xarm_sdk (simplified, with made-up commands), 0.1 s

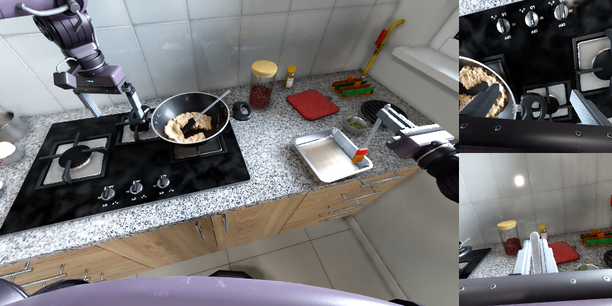R 523 -378 230, 95 31 0, 31 -95 -7, 12. L 514 328 213, 0 0 -100, 0 100 0, 110. Base. Camera 130 3 543, 62 3 -79, 5 -100 0
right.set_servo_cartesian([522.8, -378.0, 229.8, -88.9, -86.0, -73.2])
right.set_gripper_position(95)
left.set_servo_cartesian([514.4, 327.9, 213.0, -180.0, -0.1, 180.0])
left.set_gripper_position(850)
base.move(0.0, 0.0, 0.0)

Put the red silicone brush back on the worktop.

right.set_servo_cartesian([532.7, -365.9, 239.3, -115.3, -77.4, -49.8])
right.set_gripper_position(0)
left.set_servo_cartesian([514.3, 328.2, 212.7, -179.9, -0.1, 180.0])
